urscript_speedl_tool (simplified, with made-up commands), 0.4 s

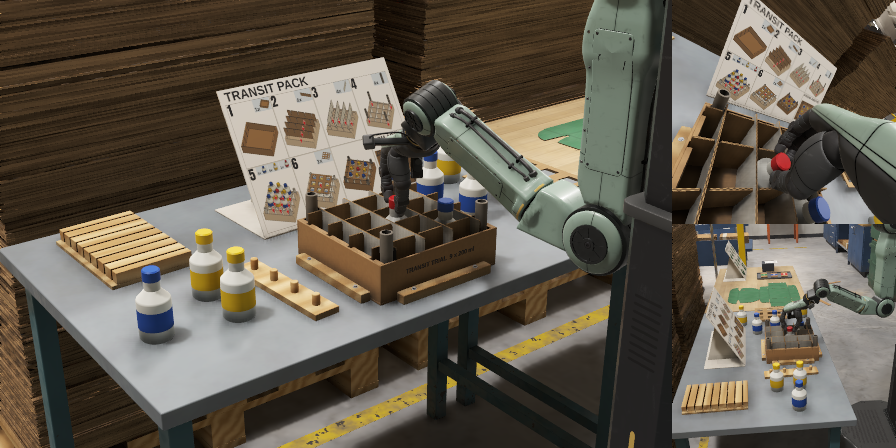R 98 659 1646, -2 99 13, -15 -13 98, 24, tips 20 33 149, 31 77 150, 8 76 150, -13 52 68. Base. Camera 780, -1 39 92, 100 2 0

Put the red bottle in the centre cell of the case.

speedl(in_tool([0.000, 0.007, -0.055, 0.00, 0.00, 0.00]), a=5)
rq_move(157)
set_thumb([0.000, -0.021, 0.002])
set_index([0.000, 0.023, 0.000])
set_middle([0.000, 0.028, -0.002])
set_ring([0.000, -0.008, 0.021])
set_base([0.000, 0.000, 0.000])
